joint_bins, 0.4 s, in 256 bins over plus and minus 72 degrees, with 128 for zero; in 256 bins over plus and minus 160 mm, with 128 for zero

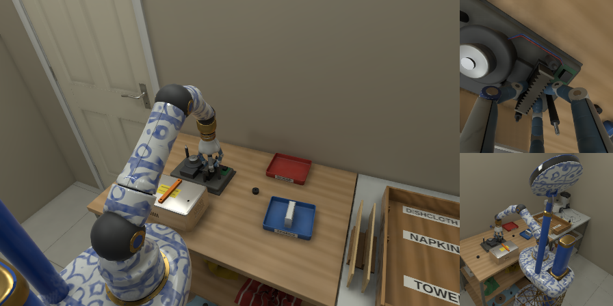R joints -1 52 13 80 -13 49 109, 606 92 73, 1 1 -100, -2 -100 -1, 25, tips 0 -24 146, 15 11 144, -15 11 145. Torso joints 591. Base. Camera -167 -409 828, 71 37 -60, 43 -90 -5

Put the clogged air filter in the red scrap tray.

128 127 128 128 128 129 128 18 128 128 128 130 127 128 127 127 128 128 128 128 128
